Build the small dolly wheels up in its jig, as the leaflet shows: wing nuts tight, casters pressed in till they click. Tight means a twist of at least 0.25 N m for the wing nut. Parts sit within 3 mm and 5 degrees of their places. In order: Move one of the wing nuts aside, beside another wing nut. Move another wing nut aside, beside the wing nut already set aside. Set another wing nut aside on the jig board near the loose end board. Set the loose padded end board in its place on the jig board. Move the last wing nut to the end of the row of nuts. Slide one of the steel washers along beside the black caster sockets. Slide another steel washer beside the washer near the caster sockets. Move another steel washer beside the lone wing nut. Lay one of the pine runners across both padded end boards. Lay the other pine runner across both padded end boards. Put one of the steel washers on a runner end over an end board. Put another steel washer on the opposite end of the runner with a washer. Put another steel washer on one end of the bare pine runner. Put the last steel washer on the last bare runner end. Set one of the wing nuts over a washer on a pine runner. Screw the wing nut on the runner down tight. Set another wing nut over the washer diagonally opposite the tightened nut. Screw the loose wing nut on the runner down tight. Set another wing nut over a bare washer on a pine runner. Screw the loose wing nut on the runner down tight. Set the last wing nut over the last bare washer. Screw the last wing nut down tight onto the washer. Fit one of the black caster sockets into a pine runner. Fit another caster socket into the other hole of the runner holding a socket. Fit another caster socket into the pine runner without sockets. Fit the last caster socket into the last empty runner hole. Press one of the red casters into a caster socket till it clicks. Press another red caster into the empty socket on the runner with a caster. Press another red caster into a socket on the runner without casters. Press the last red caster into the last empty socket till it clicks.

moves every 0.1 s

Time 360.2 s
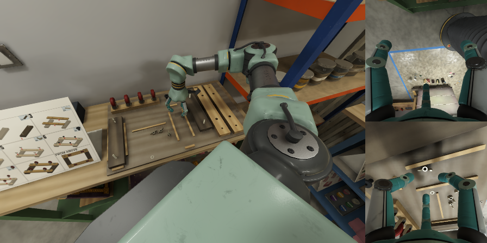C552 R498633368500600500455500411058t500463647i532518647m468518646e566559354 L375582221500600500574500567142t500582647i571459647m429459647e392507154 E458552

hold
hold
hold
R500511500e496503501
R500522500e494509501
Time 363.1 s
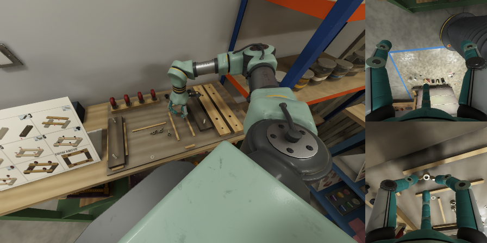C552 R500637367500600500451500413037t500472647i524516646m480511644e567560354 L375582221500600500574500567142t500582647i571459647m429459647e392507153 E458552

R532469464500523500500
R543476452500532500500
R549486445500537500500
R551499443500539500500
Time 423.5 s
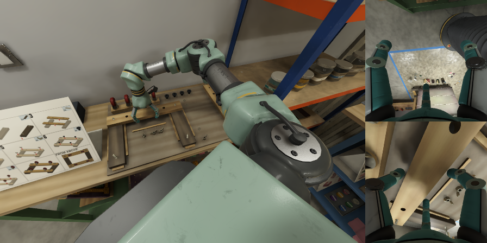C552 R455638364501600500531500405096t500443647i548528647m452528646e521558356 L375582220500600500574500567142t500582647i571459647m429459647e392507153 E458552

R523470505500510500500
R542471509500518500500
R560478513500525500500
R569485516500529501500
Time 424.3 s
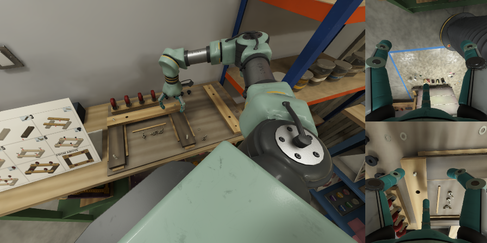C552 R495629373500600501471501404096t500443647i548528647m452528646e558552356 L375583220500600500574500567142t500582647i571459647m429459647e391507153 E458552

R574504516500532500500
R574503516500532500500
R574504516500532500500
R574504517500532500500
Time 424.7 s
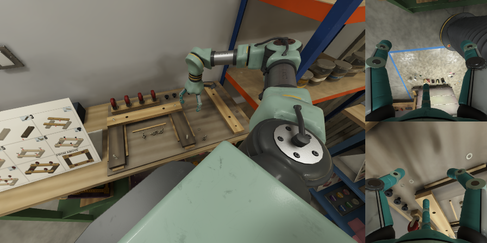C552 R521631379500600500436500423096t500443647i548528647m452528646e580554349 L375583221500600500574500567142t500582647i571459647m429459647e391507154 E458552

R574504517500532500500
R573503516500531500500
R569504515500530500500
R563504514500527500500
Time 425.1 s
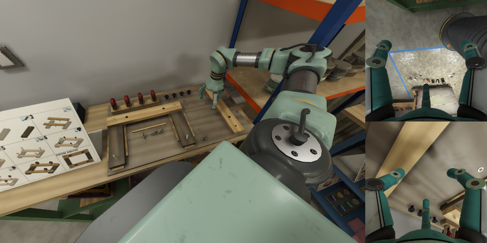C552 R546633385499600500412499452096t500443647i548528647m452528646e595555340 L375583221500600500574500567142t500582647i571459647m429459647e391507154 E458552

R550506511500522499500
R535507507500515499500
R518506503500508499500
hold
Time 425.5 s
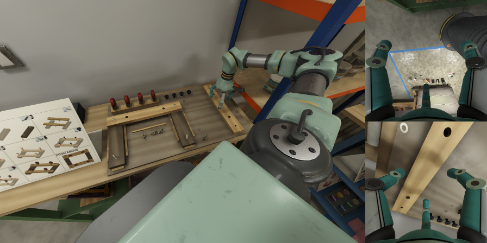C552 R557635388500600500405500468096t500443647i548528647m452528646e600556335 L375583221500600500574500567142t500582647i571459647m429459647e391507154 E458552

hold
hold
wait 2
R499498498
hold
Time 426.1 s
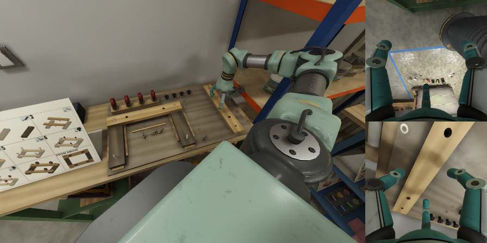C552 R558635388500600500405500469096t500443647i548528647m452528646e600556335 L375583221500600500574500567142t500582647i571459647m429459647e391507154 E458552

hold
hold
R499506498
R499514498
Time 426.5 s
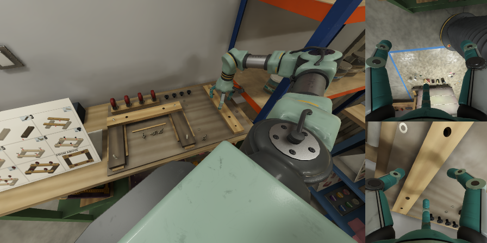C552 R557636388500600500405500469096t500443647i548528647m452528646e600556336 L375583221500600500574500567142t500582647i571459647m429459647e391507154 E458552

R500523498
R500524499
R500521499
R500515499
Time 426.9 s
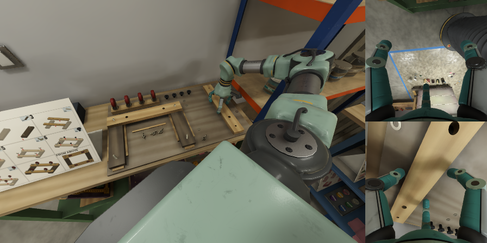C552 R557645388500600500405500469096t500443647i548528647m452528646e598557337 L375583221500600500574500567142t500582647i571459647m429459647e391507154 E458552

hold
hold
hold
Rt500504500i497498500m504498500
Rt500512500i490494500m511494500
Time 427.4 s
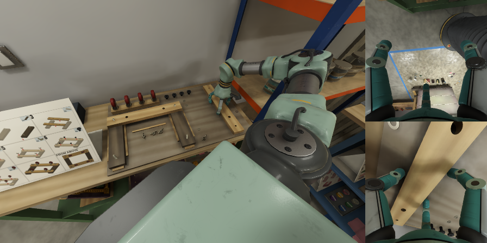C552 R557646388500600500405500469096t500444647i548528647m452528646e597558338 L375583221500600500574500567142t500582647i571459647m429459647e391507154 E458552

Ri490494500
Rt500505500i490494500m509495500
Rt500501500i499499500m501499500
Rt500506499i496496499m504496499
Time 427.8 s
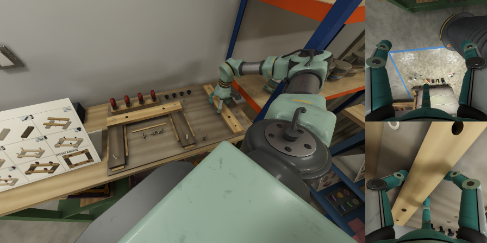C552 R557646388500600500405500469078t500450647i539524647m462523647e597558338 L375583221500600500574500567142t500582647i571459647m429459647e391507154 E458552

Rt500511498i492494498m508493498
hold
Rt500514498i490491498m510491498
Rt500514498i493491498m508490498
Rt500513499i495491499
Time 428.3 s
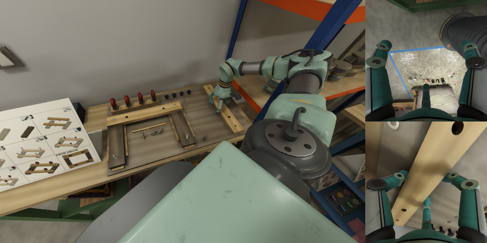C552 R557646388500600500405500469070t500451647i534522646m467522646e597558338 L375583221500600500574500567142t500582647i571459647m429459647e391507154 E458552

Ri496490499m505490499
hold
Ri497490498m503490498
R500497498
R498487496500499501500
R493474492500496501500i498491499m502490499
R479463482501489500500
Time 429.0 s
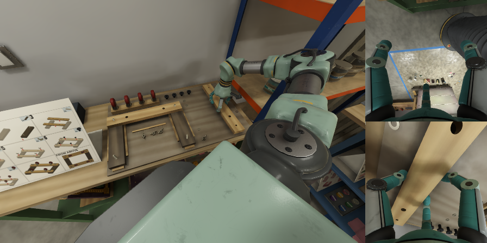C552 R556643387500600500405500467070t500450647i534521646m467521646e598557336 L375583221500600500574500567142t500582647i571459647m429459647e391507154 E458552

R464458468500482500500
R450462457500475500500t500515498i499490499m502490499
R443468451500471500500
R440476448500469500500
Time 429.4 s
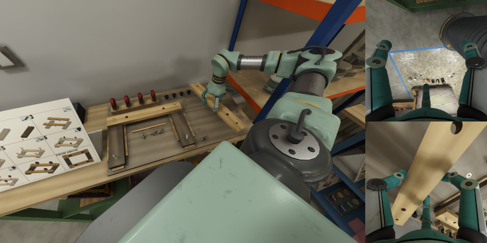C552 R541630374500600500417500444071t500450647i534521646m466521646e599555336 L375583221500600500574500567142t500582647i571459647m429459647e391507154 E458552

R439480447500468500500
R439484447500468500500e465497526
R438487446500467500500e454495530
R439489446500468500500
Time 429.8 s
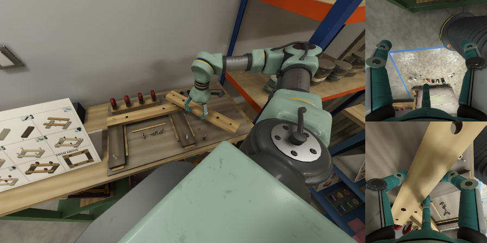C552 R519625356500600501445501416071t500450647i535521646m466521646e588555344 L375583221500600500574500567142t500582647i571459647m429459647e391507154 E458552

R438490445500468500500
R439491445500468500500
R438492445500467500500
R438495446499467500500e414498521
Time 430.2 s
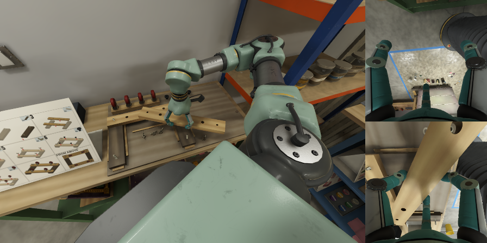C552 R498622337500600501482501402071t500450647i535521646m466521646e565554355 L375583221500600500574500567142t500582647i571459647m429459647e391507154 E458552

R439499446499468500500e409498513
R442505449500469500500
R447511453500472500500
R461518465500479500500
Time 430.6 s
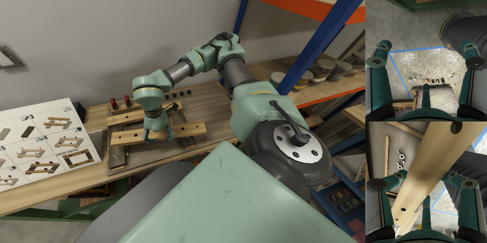C552 R477624320501600501520501402071t500450647i535521646m466521646e534554358 L375583221500600500574500567142t500582647i571459647m429459647e392507154 E458552

R477521477499487501500
R491516490
R499507497500498501500
hold
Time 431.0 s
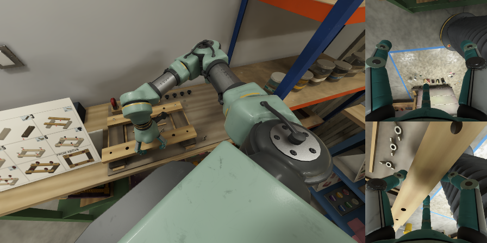C552 R470630314500600500531500405071t500450647i535521646m466521646e524559357 L375583221500600500574500567142t500582647i571459647m429459647e392507154 E458552

hold
hold
hold
hold
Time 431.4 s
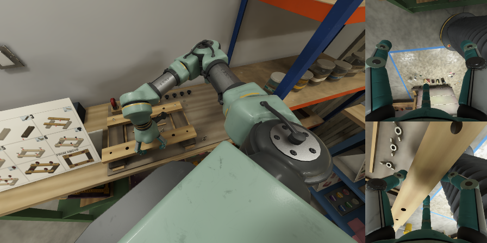C552 R470630314500600501531501405071t500450647i535521646m466521646e524558357 L375583221500600500574500567142t500582647i571459647m429459647e392507154 E458552

hold
R502498501
hold
hold
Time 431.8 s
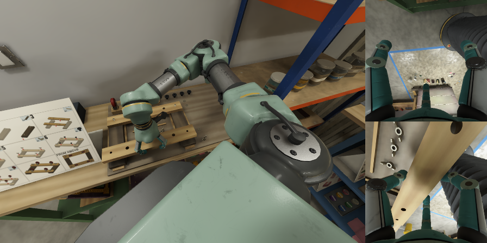C552 R470630314500600501531501405071t500450647i535521646m466521646e524558357 L375583221500600500574500567142t500582647i571459647m429459647e392507154 E458552

hold
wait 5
R503502499
R503506498500500501500
R503510498
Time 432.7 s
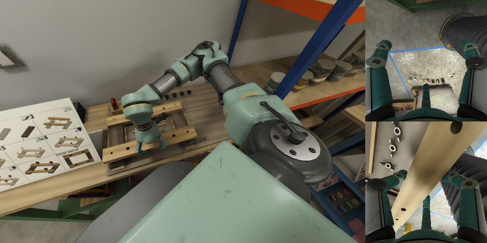C552 R471632314500600501531501405071t500450647i535521646m466521646e525559357 L375583221500600500574500567142t500582647i571459647m429459647e392507154 E458552

R502509499
R502506500
hold
hold
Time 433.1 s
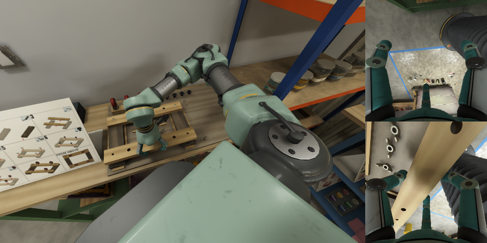C552 R471634314500600501531501405071t500450647i535521646m466521646e525561357 L375583221500600500574500567142t500582647i571459647m429459647e392507154 E458552

hold
R502505500
R502512500
R502516499
R501515499t500511498i498495499m503495499
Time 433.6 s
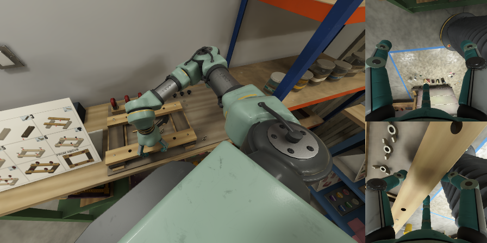C552 R471638314500600500531501405071t500450647i535521646m466521646e525564356 L375583221500600500574500567142t500582647i571459647m429459647e392507154 E458552

Rt500504500i500498500m501497500
R501503500t500499500i501500500m499500500
Rt500498500i502501500m498501500
Rt500497500i503501500m496501500
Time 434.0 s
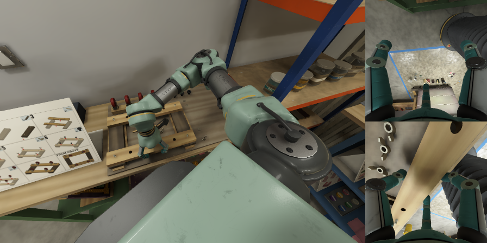C552 R471640314500600501531501405073t500448647i535522646m466522646e525565356 L375583221500600500574500567142t500582647i571459647m429459647e392507154 E458552

Rt500496500i504502500m495502500
Rt500492500i512506500m487506500
Rt500495500
R502499499t500499500
